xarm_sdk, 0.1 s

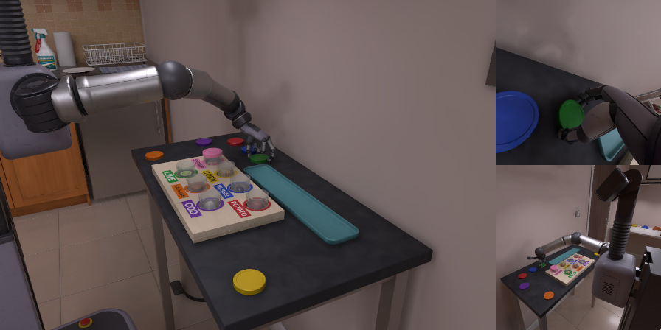R 645 -153 873, 0 0 -100, 59 -81 0, 53, tips 13 6 105, 20 71 105, 5 72 105, -8 34 53. Base. Camera -11 -1090 1336, 50 77 -40, 83 -55 -2
arm.set_servo_cartesian([645.1, -152.9, 873.2, 180.0, 0.0, 35.9])
arm.set_gripper_position(560)
arm.move_thumb(12.8, 5.7, 104.7)
arm.move_index(19.9, 71.0, 105.3)
arm.move_middle(5.2, 71.8, 105.2)
arm.move_ring(-8.3, 33.6, 52.9)
base.move(0.0, 0.0, 0.0)

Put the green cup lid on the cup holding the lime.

arm.set_servo_cartesian([636.1, -153.6, 905.7, 180.0, 0.0, 34.6])
arm.set_gripper_position(402)
arm.move_thumb(13.5, 17.0, 104.5)
arm.move_index(19.5, 64.7, 105.2)
arm.move_middle(5.3, 66.5, 104.3)
arm.move_ring(-8.3, 33.6, 50.9)
base.move(0.0, -0.2, 0.0)
